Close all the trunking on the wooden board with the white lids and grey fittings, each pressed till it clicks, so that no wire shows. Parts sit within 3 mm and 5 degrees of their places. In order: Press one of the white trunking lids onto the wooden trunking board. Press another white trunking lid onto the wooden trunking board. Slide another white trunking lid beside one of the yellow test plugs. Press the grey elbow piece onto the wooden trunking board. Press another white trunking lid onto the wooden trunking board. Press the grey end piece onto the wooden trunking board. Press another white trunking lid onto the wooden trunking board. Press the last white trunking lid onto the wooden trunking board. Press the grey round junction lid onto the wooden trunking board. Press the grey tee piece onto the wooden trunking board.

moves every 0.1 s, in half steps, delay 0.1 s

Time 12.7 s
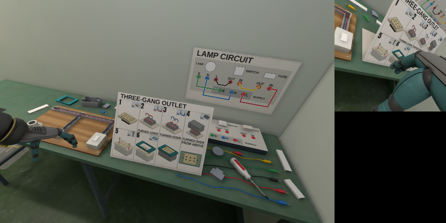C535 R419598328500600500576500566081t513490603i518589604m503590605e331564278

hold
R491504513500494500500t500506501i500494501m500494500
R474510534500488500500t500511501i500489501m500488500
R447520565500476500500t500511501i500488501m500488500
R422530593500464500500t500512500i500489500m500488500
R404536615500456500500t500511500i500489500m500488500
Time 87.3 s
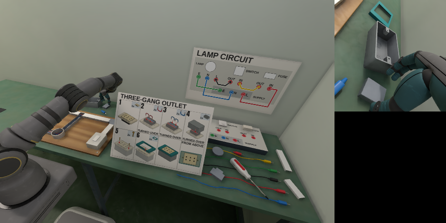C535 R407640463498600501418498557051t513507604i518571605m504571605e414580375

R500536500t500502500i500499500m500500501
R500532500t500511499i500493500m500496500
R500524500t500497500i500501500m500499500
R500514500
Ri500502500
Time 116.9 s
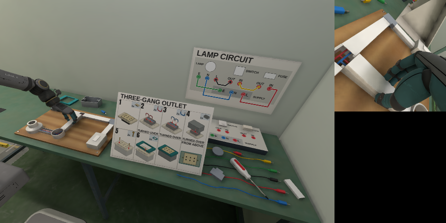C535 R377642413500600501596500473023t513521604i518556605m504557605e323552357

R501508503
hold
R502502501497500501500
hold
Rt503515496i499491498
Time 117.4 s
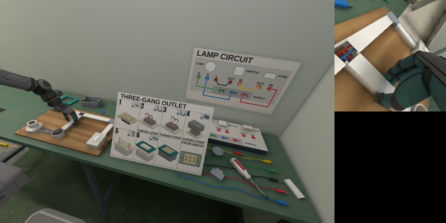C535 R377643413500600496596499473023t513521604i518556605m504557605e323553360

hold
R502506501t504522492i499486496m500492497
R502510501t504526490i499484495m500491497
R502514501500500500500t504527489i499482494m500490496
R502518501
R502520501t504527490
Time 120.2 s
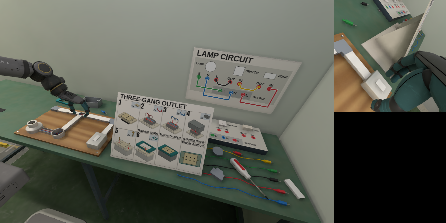C535 R408610391500600498599500490043t513511604i518567605m503567605e339538331

R595448431503486499500
R570460450503490499500
R541476471
R520488487
hold
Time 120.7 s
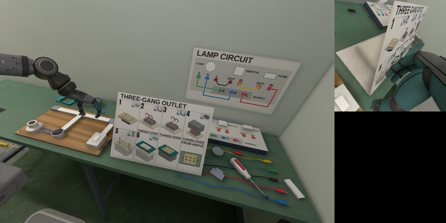C535 R426600378500600500600500499043t513511604i518567605m503567605e343537324

hold
hold
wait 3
R498502504
hold
hold
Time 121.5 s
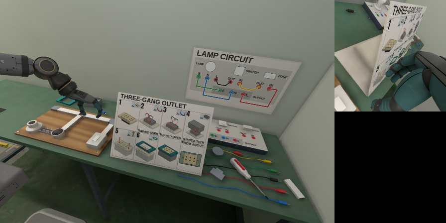C535 R426600378500600500600500499043t513511604i518567605m503567605e343537324

hold
hold
B500499500
B500495500
B500489500
R504500500 B500483500
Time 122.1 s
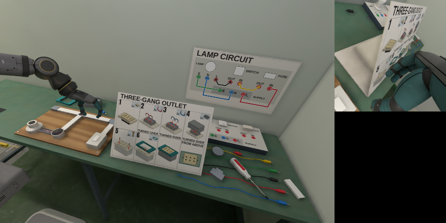C535 R427600377500600500600500499043t513511604i518567605m503567605e344537324

B500477500
B500471500
B500466500
B500461500
B499456501
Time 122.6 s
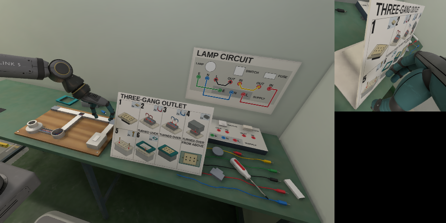C535 R442600374500600500600500499043t513511604i518567605m503567605e356537320

B499451501
B500446500
B500442500
B500439500
B499436501
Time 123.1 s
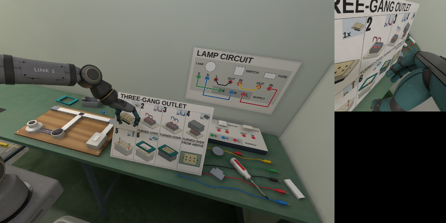C535 R469600367500600500600500499043t513511604i518567605m503567605e383537314

B499432501
B500430500
B500428500
B500427501
B499425501
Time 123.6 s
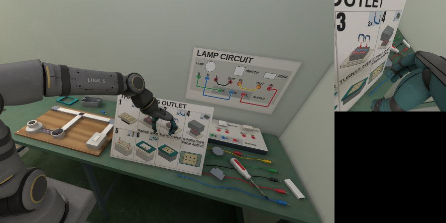C535 R505600358500600500600500500043t513511604i518567605m503567605e418537305

B499425500
B499425500
B500425501
B500426501
B500427500
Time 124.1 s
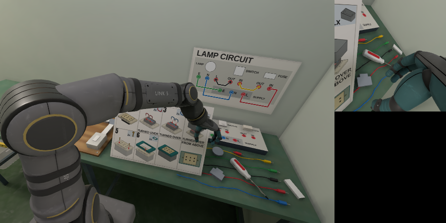C535 R544600348500600500600500500043t513511604i518567605m503567605e457537295

B499429500
B499432500
B500434501
B500437501
B500441500
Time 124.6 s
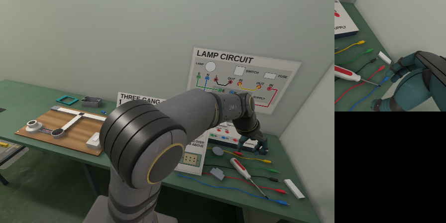C535 R579600339500600500600500500043t513511604i518567605m503567605e493537286

B500445500
B500449500
B499453500
B499458500
B500464501
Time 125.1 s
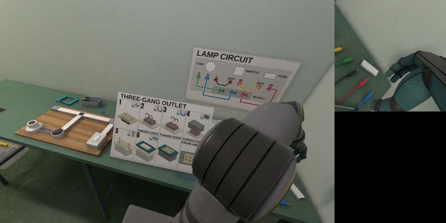C535 R607600333500600500600500500043t513511604i518567605m503567605e521537279

B500469501
B500474500
B500480500
B500486500
B500492500
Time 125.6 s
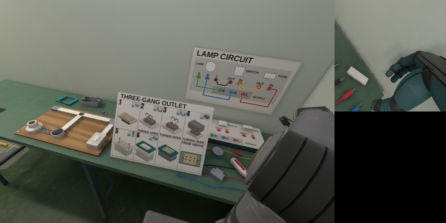C535 R621600329500600500600500500043t513511604i518567605m503567605e536537275

hold
hold
hold
hold
R516518504500498500500
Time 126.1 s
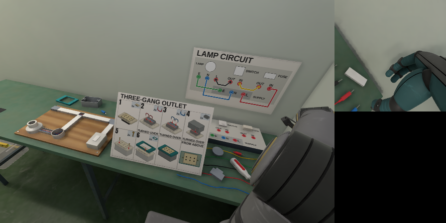C535 R621600329500600500600500500043t513511604i518567605m503567605e538537275

R531538509500494500500
R555568514500490500500
R576590518501488498500
R591610519500486496500
R595622516500486496500
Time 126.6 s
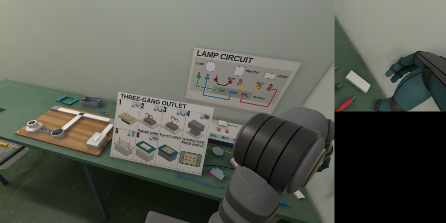C535 R630611332500600500600500506043t513511604i518567605m503567605e539540287

R583626513501488498500
R564622510501490498500
R539604506
R521580504
R505548503
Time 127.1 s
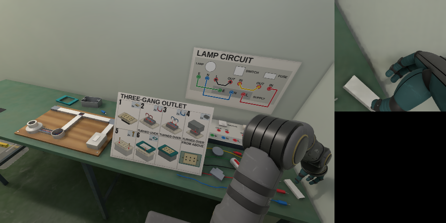C535 R644634334501600499599499513043t513511604i518567605m503567605e552550303

hold
hold
R500502500
hold
hold
R498514504t500501500i500499500m500499500
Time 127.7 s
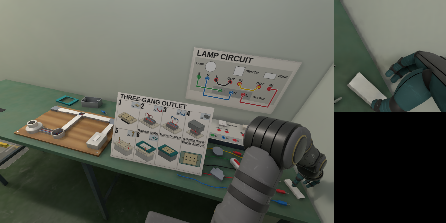C535 R645639334502600500599498513043t513511604i518567605m503567605e555553305

R497530505503498499500t500508500i500495500m500497500
R497542505t500502500i500498500
R498544504t500505500i500497500
R499536502t501514498i500491499m500494499
R499526502t500504500i500497500m500498500
